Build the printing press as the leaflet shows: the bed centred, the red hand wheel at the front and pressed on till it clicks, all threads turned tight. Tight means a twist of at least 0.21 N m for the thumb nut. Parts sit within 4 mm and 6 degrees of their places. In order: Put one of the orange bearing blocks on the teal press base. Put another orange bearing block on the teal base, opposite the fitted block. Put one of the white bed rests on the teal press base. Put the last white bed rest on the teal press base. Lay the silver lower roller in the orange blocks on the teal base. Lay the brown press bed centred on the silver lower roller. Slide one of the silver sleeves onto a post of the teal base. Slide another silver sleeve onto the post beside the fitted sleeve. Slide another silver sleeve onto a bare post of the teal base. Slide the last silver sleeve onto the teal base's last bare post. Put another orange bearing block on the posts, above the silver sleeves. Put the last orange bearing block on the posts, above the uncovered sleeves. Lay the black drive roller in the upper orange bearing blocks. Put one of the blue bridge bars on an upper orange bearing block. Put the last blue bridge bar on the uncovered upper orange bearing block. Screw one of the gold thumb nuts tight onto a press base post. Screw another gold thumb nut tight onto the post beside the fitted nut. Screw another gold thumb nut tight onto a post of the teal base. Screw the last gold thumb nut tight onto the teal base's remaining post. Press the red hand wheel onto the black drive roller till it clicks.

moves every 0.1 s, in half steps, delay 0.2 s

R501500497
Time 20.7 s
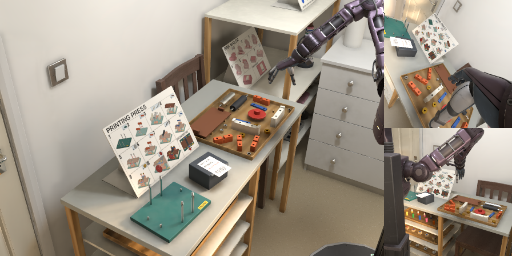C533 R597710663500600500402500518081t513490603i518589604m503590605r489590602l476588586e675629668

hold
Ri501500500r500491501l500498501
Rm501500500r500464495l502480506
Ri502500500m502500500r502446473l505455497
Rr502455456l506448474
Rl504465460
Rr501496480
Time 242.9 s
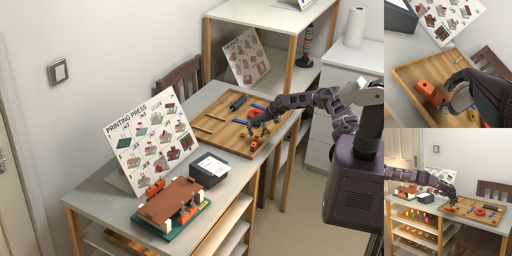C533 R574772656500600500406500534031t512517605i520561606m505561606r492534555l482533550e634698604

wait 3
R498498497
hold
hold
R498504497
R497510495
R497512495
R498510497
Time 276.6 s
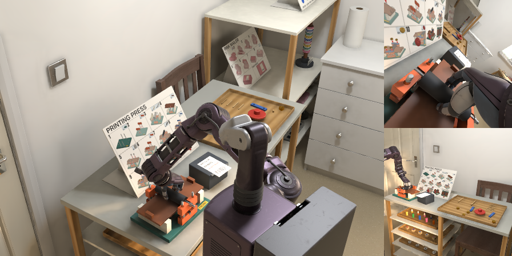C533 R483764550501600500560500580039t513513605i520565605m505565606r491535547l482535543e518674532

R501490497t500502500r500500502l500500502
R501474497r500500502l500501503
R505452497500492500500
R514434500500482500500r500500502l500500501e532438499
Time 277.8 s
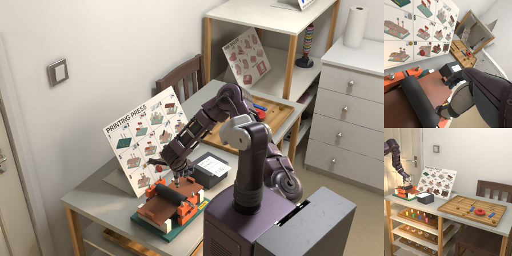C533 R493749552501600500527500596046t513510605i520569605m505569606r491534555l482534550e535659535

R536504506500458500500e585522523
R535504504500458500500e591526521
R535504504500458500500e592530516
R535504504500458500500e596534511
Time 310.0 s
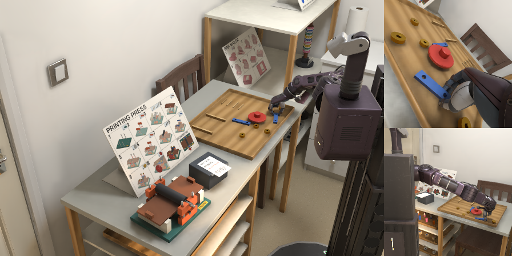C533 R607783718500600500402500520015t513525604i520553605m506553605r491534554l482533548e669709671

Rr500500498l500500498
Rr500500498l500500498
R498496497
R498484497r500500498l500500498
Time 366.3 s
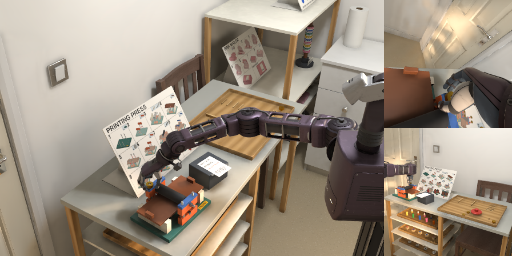C533 R466757551500600500401500484026t513520605i520558605m506561606r492534555l482533550e553702573

R493502488500500500500t499505500i498496499m499498499
R497500480m500502500
R501498490i500499500
Rt500501500i500499500m500499500
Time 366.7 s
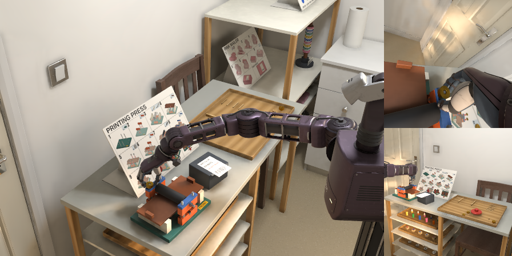C533 R464758555500600499402500483025t513521604i520561606m505558605r492534555l482533550e552703572

Rt501511496i499494498m500493498r500500499l500500499
Rt502516494i499491498m500491497r500500497l501500498
R501498497500504500500t502513496i499494499m500494498
R501498497500518500500t502515495i499494499m500493498l501501498e498490501
R501496497500532500500t502518494i499493498m499492498r500500498l501500498
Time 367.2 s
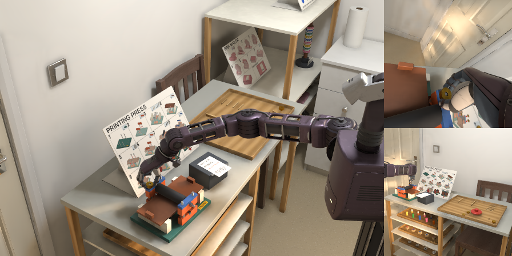C533 R464758555500600499402500482021t512524604i520558605m505558605r492534554l482533549e552703572

R501496497500542500500t503519493i499492498m499491497r500500498
R502498499500546500500t504521493i499491498m499490497r500500498l500500498
R502498499500546500500t506523491i498490497m500489496r500500498l500500498
R501498497500542500500t507526490i498488497m500489496r500500498
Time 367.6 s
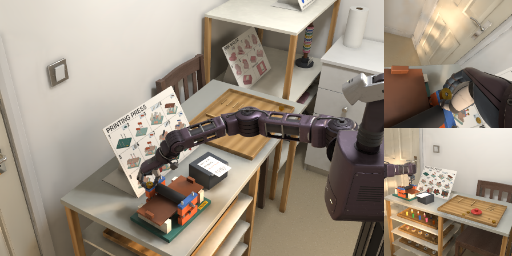C533 R464758554500600499400500499020t510525604i520557605m505558605r492533552l483533547e552701572

R501496497500526500500t508527489i498486496m500489496r500500498l500501498
R500496496500512500500r500501498
Rt509527488
Rt510527488l500501499
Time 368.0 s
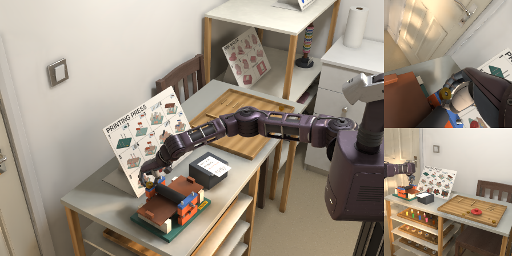C533 R464758555500600499403500525018t508526604i520557605m505556604r492533549l482533544e551700570

hold
R501498497500510500500
R501498497500526500500t510527488r500501499
R500498496502540499500e486492471
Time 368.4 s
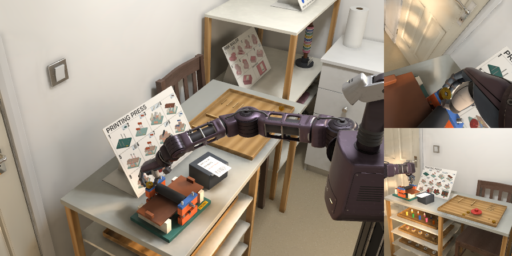C533 R464758555500600499404500527017t509526604i521556605m505556604r492534548l482535543e551700570

R500498496500544500500
R500498496500546500500t511527488r499501500
R501498497500546500500
R501498497500536500500
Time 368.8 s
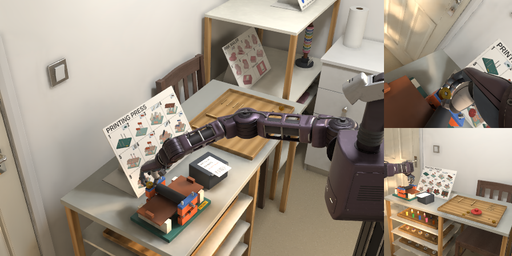C533 R464758555500600500411500546017t509526604i521556605m505556604r492535547l482535543e549700566

hold
hold
Rt512528487i497486495
hold
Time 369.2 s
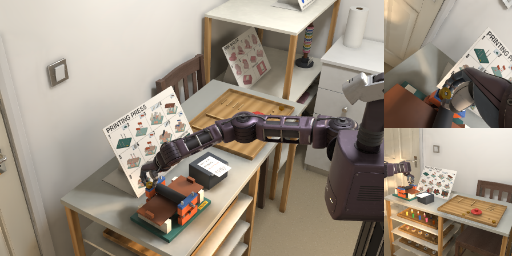C533 R465758554500600499424500565017t509526604i521556605m505556604r491536547l482535543e547700560

Rt509520492i498490497m500492497
Rt503506498i499497499m500498499
Rt500499500i500501500m500501500
Rt500497500i500504500m500504500
Rt501494500i500506500m500506500
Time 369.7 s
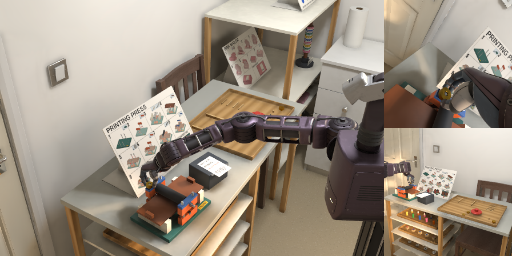C533 R464758555499600499424500565019t509525604i521557605m505556605r491536547l482535543e547700560

Rt503493500i500506500m500507500r500499504l501498502
Rt503494500i500502500m500503500r500499503l500498504
Rt503497500i499499500m500500501r501498504l500499503
R502498499502492499500t502500500r500499504l500500502
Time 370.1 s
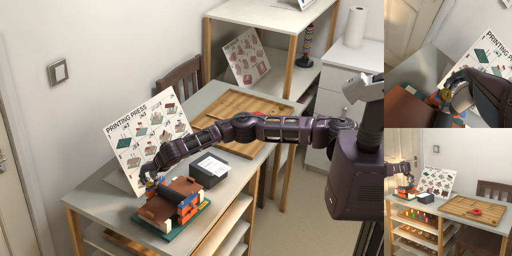C533 R464758554500600499424500565032t510518604i521563605m505562605r491535549l482534544e547700560

R502498499502458499500r500499504l500500501
R502498499500422500500r500501503l500500501
R504498500498400501500r500500502l500500501e527500566
R504498500498396501500l501500501
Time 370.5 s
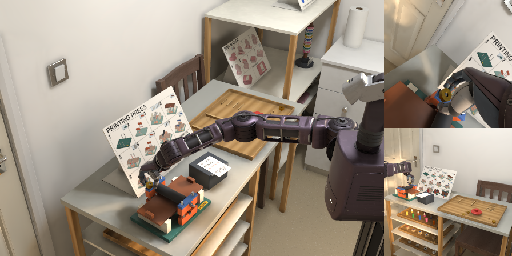C533 R464758554501600500411501545031t512517604i520561605m505562606r492534554l482533547e549700565

R501496497501400502500l501500501
R499498498501408502500l500500501
R499498498499434503500l500500501
R502500499499464503500l500500502
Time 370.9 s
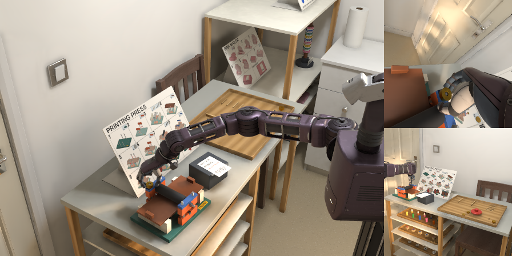C533 R464758554501600500402501482031t512517604i520561605m505561606r492534555l482533548e552702571

R503498498
Rt500501501i500499501m500497500
Rt500504501i500496501m500494500
Ri500495500
